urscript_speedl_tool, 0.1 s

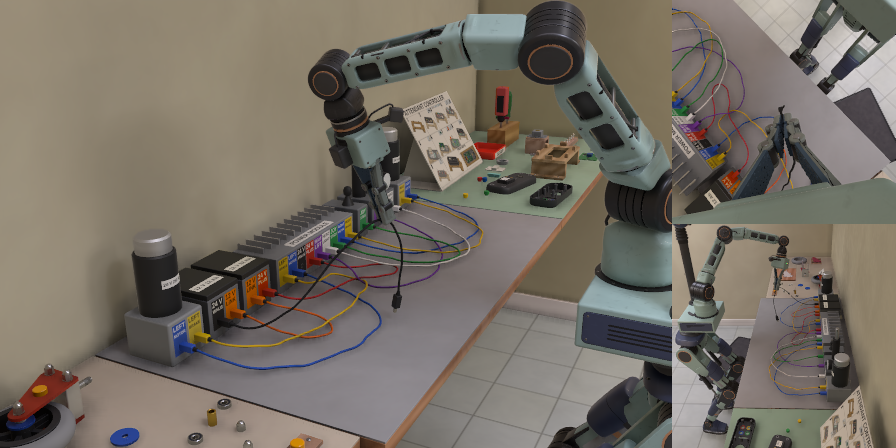R 75 421 1273, 31 93 20, 54 0 -84, 2. Base. Camera 661, -1 33 95, 100 3 0

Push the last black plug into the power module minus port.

speedl(in_tool([0.000, 0.000, 0.000, 0.00, 0.00, 0.00]), a=5)
rq_move(254)
set_base([0.000, 0.000, 0.00])
